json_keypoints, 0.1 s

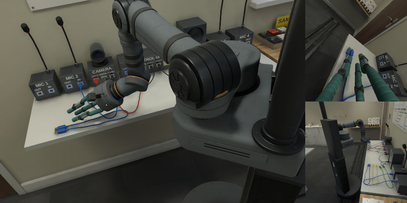R 598 62 826, 82 35 -45, 41 19 89, 27. Base. Camera 0 520 1389, 38 -68 -63, -91 -40 -11
{"arm": {"points": [499.3, 20.4, 879.5, 588.6, 57.5, 804.7, 607.7, 66.3, 846.4]}, "base": [0.0, 0.0, 0.000]}

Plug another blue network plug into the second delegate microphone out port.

{"arm": {"points": [505.2, 23.5, 862.8, 593.4, 63.2, 788.0, 612.2, 72.6, 829.8]}}
